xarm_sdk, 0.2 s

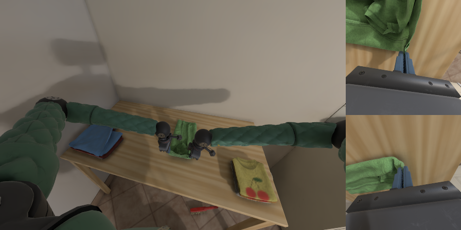R 558 14 871, 5 21 -98, -100 1 -5, 4. L 557 159 870, 5 -12 -99, -100 1 -5, 3. Base. Camera 146 23 1556, 73 19 -66, 25 -97 0
right.set_servo_cartesian([557.9, 14.3, 871.0, -177.3, 12.0, -90.0])
right.set_gripper_position(28)
left.set_servo_cartesian([557.4, 159.4, 869.7, -177.2, -7.0, -91.1])
left.set_gripper_position(27)
base.move(0.0, 0.0, 0.0)

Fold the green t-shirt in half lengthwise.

right.set_servo_cartesian([573.1, 14.6, 890.6, -178.6, 11.8, -90.3])
right.set_gripper_position(2)
left.set_servo_cartesian([572.4, 159.7, 888.6, -178.8, -7.0, -90.9])
left.set_gripper_position(0)
base.move(0.0, 0.1, 0.0)
